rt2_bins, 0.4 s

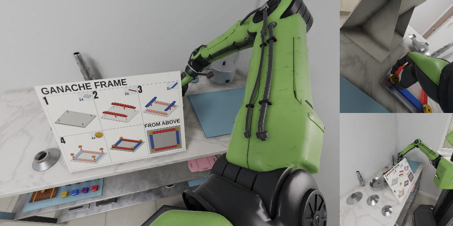R 479 -391 39, 0 0 -100, 34 94 0, 10, tips 0 29 125, 30 63 126, 7 45 70, -10 41 62. Base. Head -38 48. Camera 112 -49 492, 53 -41 -74, -62 -79 0

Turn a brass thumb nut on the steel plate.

0 128 128 128 128 128 128 229 137 134 127 121 122 127 128 128 128 128 128 128 128 128 128 128 128
